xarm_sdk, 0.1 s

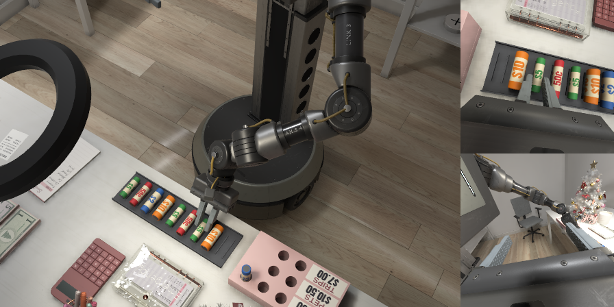R 315 -62 367, -3 99 -10, 100 4 5, 110. L 608 337 25, 55 11 -83, 20 -98 0, 21. Camera 993 811 1209, -41 -40 -82, -70 71 0
right.set_servo_cartesian([315.0, -61.5, 366.8, 155.3, -83.4, 116.7])
right.set_gripper_position(850)
left.set_servo_cartesian([607.6, 336.9, 25.0, -179.9, -34.2, 11.3])
left.set_gripper_position(160)

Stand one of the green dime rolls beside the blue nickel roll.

left.set_servo_cartesian([607.7, 336.9, 24.9, -179.9, -34.2, 11.3])
left.set_gripper_position(0)
